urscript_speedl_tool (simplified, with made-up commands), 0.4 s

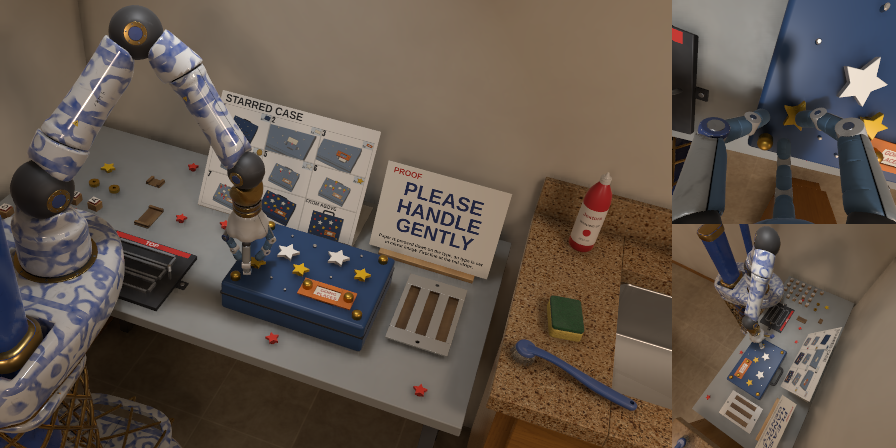R -94 1110 1217, 3 100 6, 87 0 -49, 36, tips 0 -27 146, 21 11 144, -23 13 146. Base. Camera 1215, 6 63 77, 100 -9 0

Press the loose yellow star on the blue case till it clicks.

speedl(in_tool([0.029, -0.062, -0.069, 0.00, -0.01, 0.01]), a=5)
rq_move(164)
set_thumb([0.000, -0.011, 0.000])
set_index([0.016, 0.009, 0.001])
set_middle([-0.010, 0.005, 0.000])
set_base([0.000, 0.000, 0.000])
